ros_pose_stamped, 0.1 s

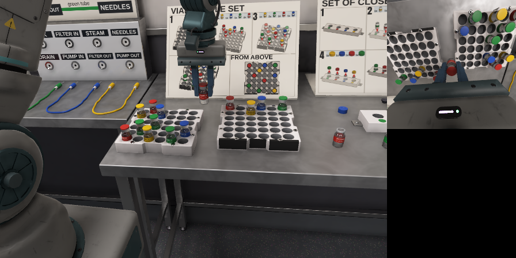R 536 -182 115, -1 0 -100, -3 100 0, 23. Base. Camera -155 -304 426, 84 19 -51, 18 -98 -6
pose: {position: {x: 0.5364, y: -0.1817, z: 0.1152}, orientation: {x: 0.013, y: -1.000, z: -0.002, w: 0.004}}
gripper: {position: 0.0226}
base: {forward: 0.0000, left: 0.0000, turn_left: 0.000}

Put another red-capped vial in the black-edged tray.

pose: {position: {x: 0.5472, y: -0.2343, z: 0.1141}, orientation: {x: 0.017, y: -1.000, z: 0.000, w: 0.000}}
gripper: {position: 0.0005}
base: {forward: -0.0001, left: 0.0000, turn_left: 0.000}
